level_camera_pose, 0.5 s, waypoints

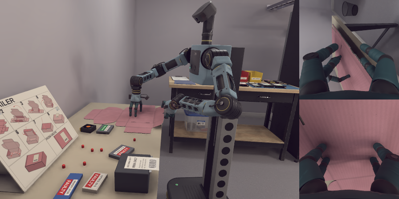R -83 449 1345, -1 100 1, -27 1 -96, 100, tips 18 -57 131, 19 59 130, -19 59 131, -19 -56 131. L 118 409 1269, -25 53 81, 16 85 -50, 45, tips 19 31 131, 19 -30 131, -19 -30 131, -19 35 131. Base. Camera 464, 1 25 97, 100 -3 0
R479612586499600501473501404100t500500500i500500500m500500500r500500500 L530602567475553581516585450045t500500500i500500500m500500500r500500500 B500500500

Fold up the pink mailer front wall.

R480615586500600502474502403096i500497501m500498501 L516593568475553581515585450045r500492499
